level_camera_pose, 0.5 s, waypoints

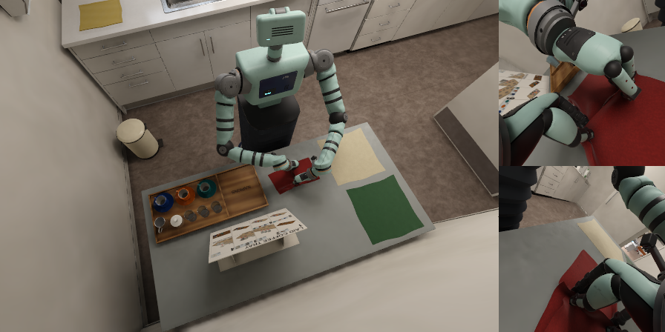R 223 1212 505, 1 100 0, 95 -1 32, 0, tips 12 29 105, 18 40 105, 5 42 105. L 249 1211 421, -1 100 -1, 95 2 33, 0, tips 12 -29 104, 18 -41 105, 6 -40 104. Base. Camera 2066, -2 92 40, 100 2 0
R556803376501600500595499532000t500500500i500500500m500500500 L562803355499600499595502533000t500500500i500500500m500500500 B500500500

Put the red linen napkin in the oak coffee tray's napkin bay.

R556799376501600500595499532000t504531486i496482490m499490495 L563799355499600501595500533000t504473487i498517491m498507496
